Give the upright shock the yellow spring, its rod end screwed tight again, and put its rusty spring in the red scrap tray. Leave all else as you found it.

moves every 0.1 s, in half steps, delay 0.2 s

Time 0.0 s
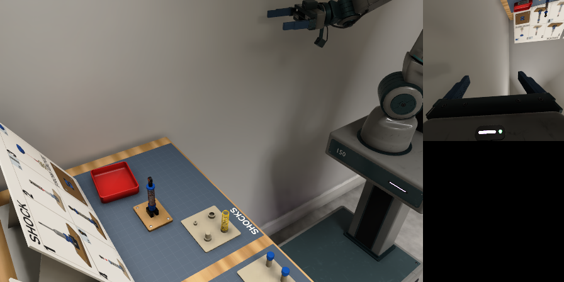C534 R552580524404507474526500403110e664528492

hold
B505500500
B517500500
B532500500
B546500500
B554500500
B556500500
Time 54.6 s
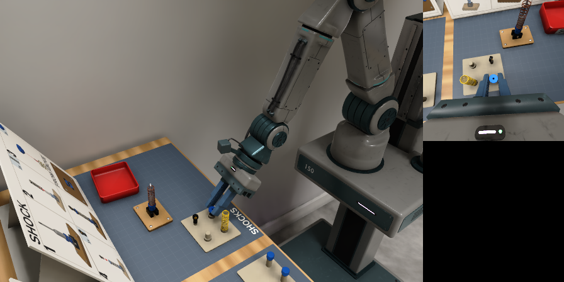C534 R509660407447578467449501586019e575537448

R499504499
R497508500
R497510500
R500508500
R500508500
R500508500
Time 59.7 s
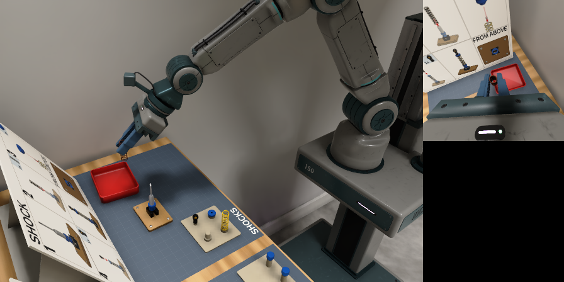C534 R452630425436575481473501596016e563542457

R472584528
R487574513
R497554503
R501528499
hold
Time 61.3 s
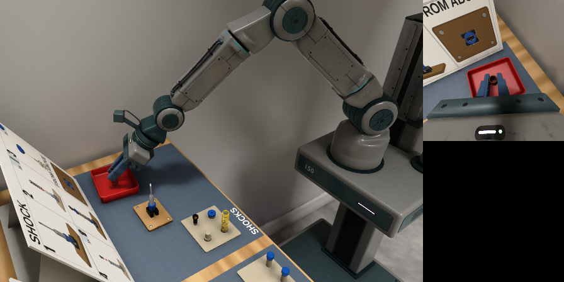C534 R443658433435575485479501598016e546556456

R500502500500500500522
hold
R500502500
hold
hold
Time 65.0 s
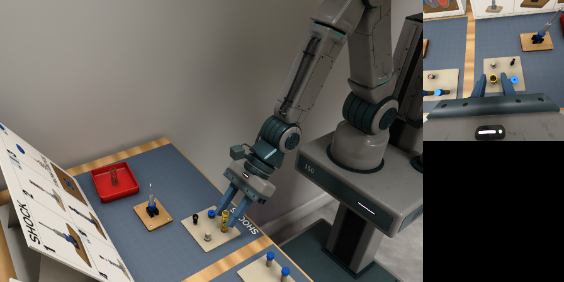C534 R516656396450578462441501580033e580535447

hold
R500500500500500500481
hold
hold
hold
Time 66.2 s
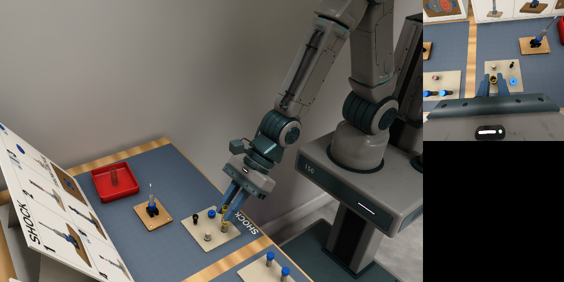C534 R515651396450578462440501580016e582534449

R431432518500514500500
R410450523500516500500
R400466527500518500500
R395474528500520500500
R401476526500518500500
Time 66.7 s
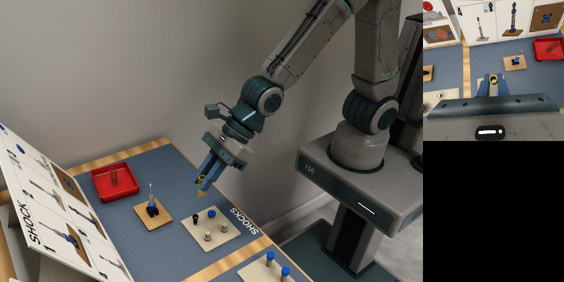C534 R499633400447578467448501586016e588531454

R417488521501514501500
R432502520501508501500
R446512514
R459514510
R479510504
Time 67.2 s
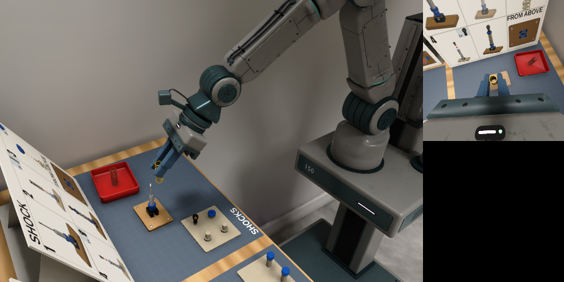C534 R476630405444578474459501591016e577536450

hold
R500500500
hold
R500504500
R501516501
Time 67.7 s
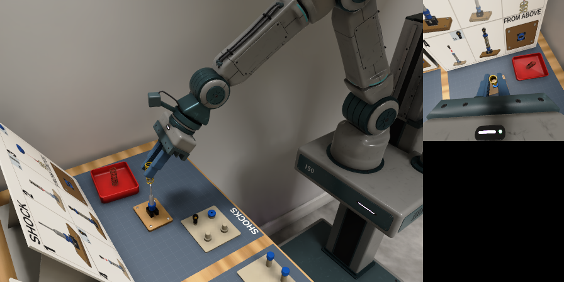C534 R472632406443578474459501591016e572538451

R500534503
R499544501
R500544500
R501532499
R500524500
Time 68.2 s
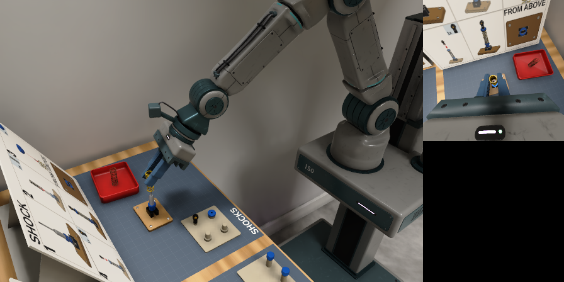C534 R472640407443578474459501591016e569540450

R500520500
R500522500
R500522500
R500520500
R500516500
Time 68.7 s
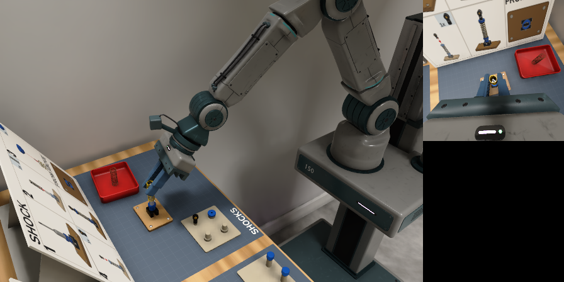C534 R472646406443578474459501591016e565542449

R500512500
hold
hold
R500502500500500500518
hold
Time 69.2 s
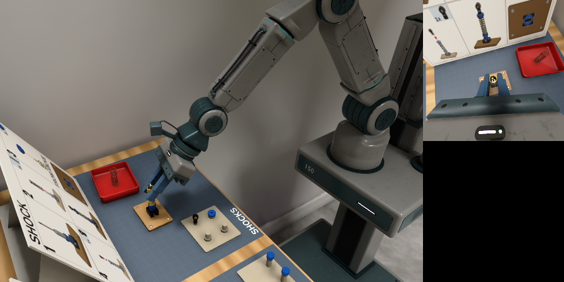C534 R472649407443578474459501591016e563544448

hold
R500498500
hold
hold
hold
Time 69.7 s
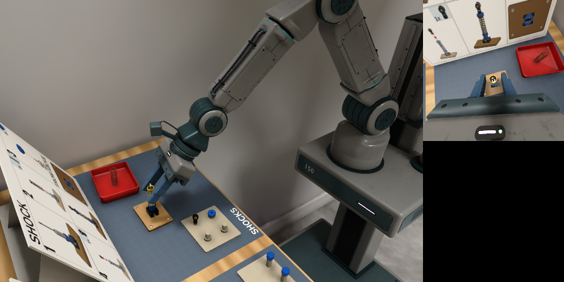C534 R472649407443578474459501591034e563544448

R516480507
R535462513
R565462514
R588478508499496499500
R600496504499492499500
R603510504500490500500
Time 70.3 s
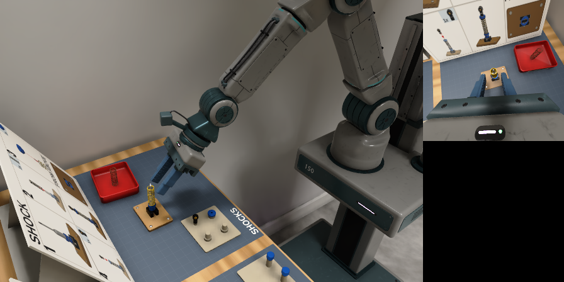C534 R479644409443578474459501591034e571538450

R603520499500488500500
R595528496500488500500
R565546494500490500500
R533562490
R507564490
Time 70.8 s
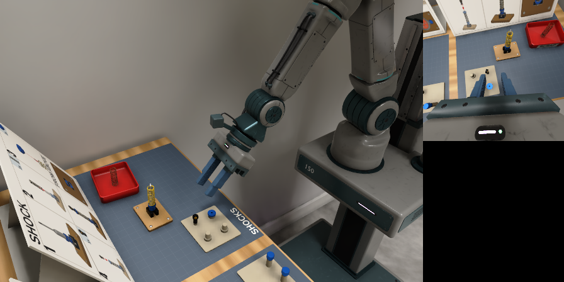C534 R506646410446578469451501587034e584532456

R496550493e456522470
R494526497e476514482
R497508497e493504493
R500500500
hold
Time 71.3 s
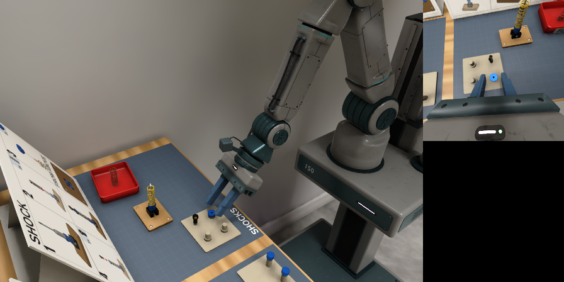C534 R510660408446578467449501586034e575536450

R500502500500500500496
R496510499
R493518496
R493516496
R496508499
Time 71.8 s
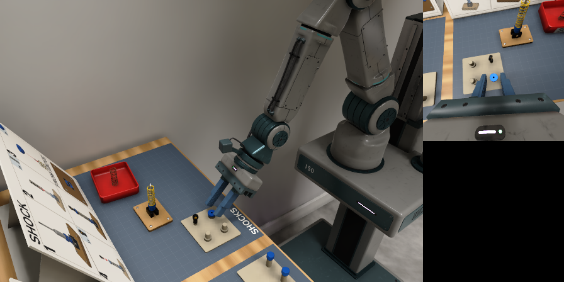C534 R509661408446578467449501586030e574537449

hold
hold
R500500500500500500485
hold
R501500501
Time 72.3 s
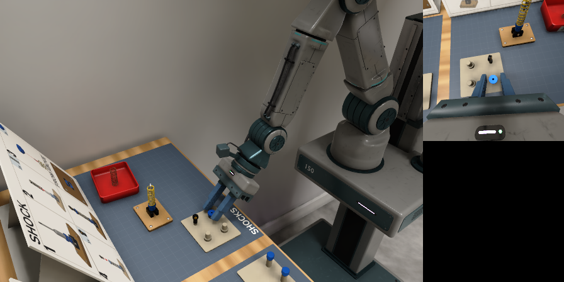C534 R508663407446578467449501586030e572538448

hold
R500500500
hold
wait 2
R500480500
R499456501
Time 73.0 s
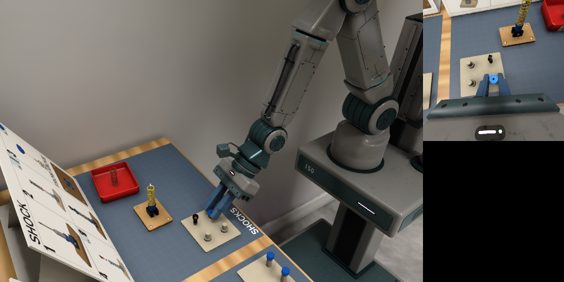C534 R508663407446578467449501586019e572538448

R490426501
R473410501
R445414501500506500500
R421430503500512500500
R404446500500512500500
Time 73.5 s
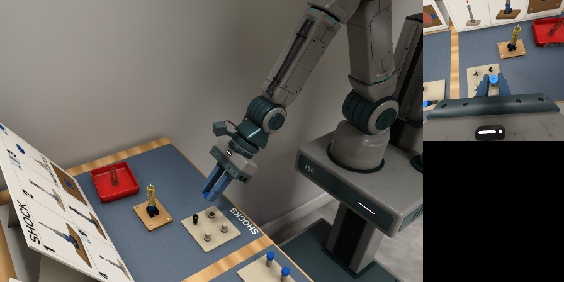C534 R504647407446578468450501586019e581533454

R398460503500512500500
R409478503500510500500
R426496500500508500500
R443510500
R458518500
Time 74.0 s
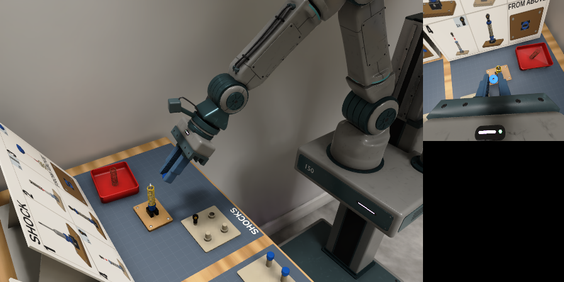C534 R480636407444578473459501591019e577535452

R477514500
R494504500
hold
hold
hold
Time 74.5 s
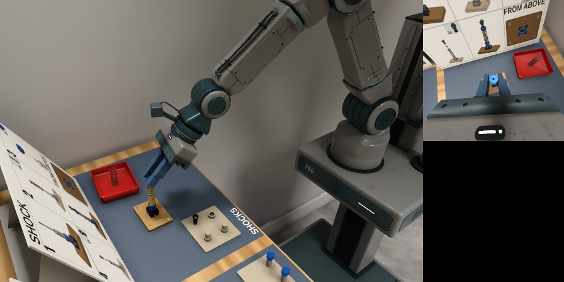C534 R473638407443578474460501592019e569539451

R500504500
R500508500
R500510500
R500508500
R500508500
R500510500
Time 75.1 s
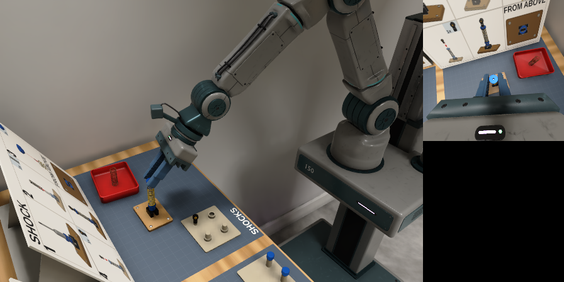C534 R472640407443578474460501591019e569540451

R500510500
R501510499
R501510499
R500508500
R500504500
